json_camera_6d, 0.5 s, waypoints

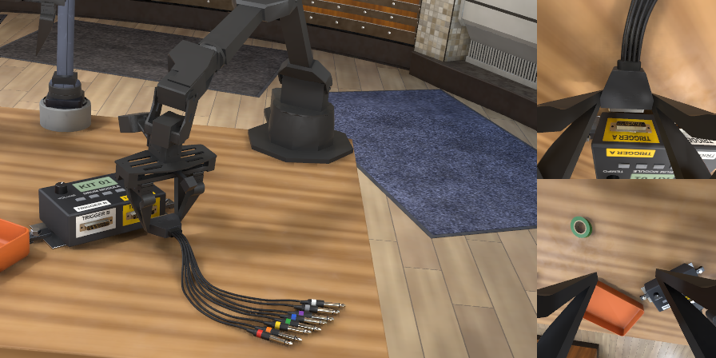R -398 -207 1261, -15 89 43, 98 7 19, 66. L -160 60 1205, -16 87 46, -77 18 -61, 52. Camera 1398, 9 -91 -41
{"right": {"position": [-0.398, -0.207, 1.261], "rotation": [-0.139, -0.450, 0.882, 0.979, 0.073, 0.191], "gripper": 0.066}, "left": {"position": [-0.160, 0.060, 1.205], "rotation": [0.619, 0.457, -0.639, -0.768, 0.181, -0.614], "gripper": 0.052}}

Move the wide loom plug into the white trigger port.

{"right": {"position": [-0.398, -0.208, 1.261], "rotation": [-0.139, -0.450, 0.882, 0.979, 0.074, 0.192], "gripper": 0.066}, "left": {"position": [-0.147, 0.063, 1.199], "rotation": [0.619, 0.457, -0.639, -0.768, 0.181, -0.614], "gripper": 0.042}}
